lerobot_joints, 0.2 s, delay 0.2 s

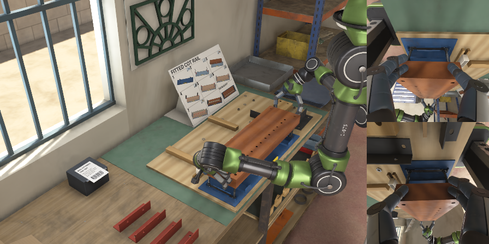R joints 31 -5 109 43 -82 157, 440 -285 114, -4 47 -88, -100 -9 0, 80, tips 0 -49 145, 12 48 146, -12 48 146. L joints 31 -5 109 43 -82 156, 440 289 114, -4 -47 -88, 100 -9 0, 80, tips 0 50 146, 12 -47 147, -12 -48 146. Torso joints 704. Base. Camera -137 1187 1033, 53 -66 -54, -79 -62 -2
{"right_j1.pos": 30.8, "right_j2.pos": -5.3, "right_j3.pos": 109.1, "right_j4.pos": 42.8, "right_j5.pos": -81.9, "right_j6.pos": 156.6, "right_grip.pos": 64, "right_thumb_x.pos": 0.0, "right_thumb_y.pos": -49.0, "right_thumb_z.pos": 145.1, "right_index_x.pos": 11.5, "right_index_y.pos": 48.1, "right_index_z.pos": 146.4, "right_middle_x.pos": -11.5, "right_middle_y.pos": 48.5, "right_middle_z.pos": 146.4, "left_j1.pos": 31.2, "left_j2.pos": -5.0, "left_j3.pos": 108.8, "left_j4.pos": 43.1, "left_j5.pos": -82.3, "left_j6.pos": 156.2, "left_grip.pos": 63, "left_thumb_x.pos": 0.0, "left_thumb_y.pos": 49.5, "left_thumb_z.pos": 145.7, "left_index_x.pos": 11.5, "left_index_y.pos": -47.4, "left_index_z.pos": 146.7, "left_middle_x.pos": -11.5, "left_middle_y.pos": -47.5, "left_middle_z.pos": 146.1, "t1.pos": 703.8, "forward.pos": 0.0, "left.pos": 0.0, "turn_left.pos": 0.0}

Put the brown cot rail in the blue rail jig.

{"right_j1.pos": 29.8, "right_j2.pos": -6.3, "right_j3.pos": 106.9, "right_j4.pos": 43.8, "right_j5.pos": -79.4, "right_j6.pos": 156.5, "right_grip.pos": 64, "right_thumb_x.pos": 0.0, "right_thumb_y.pos": -52.0, "right_thumb_z.pos": 146.1, "right_index_x.pos": 11.5, "right_index_y.pos": 48.0, "right_index_z.pos": 147.1, "right_middle_x.pos": -11.5, "right_middle_y.pos": 44.2, "right_middle_z.pos": 146.6, "left_j1.pos": 30.3, "left_j2.pos": -6.0, "left_j3.pos": 106.6, "left_j4.pos": 44.2, "left_j5.pos": -80.1, "left_j6.pos": 155.8, "left_grip.pos": 65, "left_thumb_x.pos": 0.0, "left_thumb_y.pos": 53.1, "left_thumb_z.pos": 145.8, "left_index_x.pos": 11.5, "left_index_y.pos": -47.4, "left_index_z.pos": 146.6, "left_middle_x.pos": -11.5, "left_middle_y.pos": -45.2, "left_middle_z.pos": 146.8, "t1.pos": 704.3, "forward.pos": 0.0, "left.pos": 0.0, "turn_left.pos": 0.0}
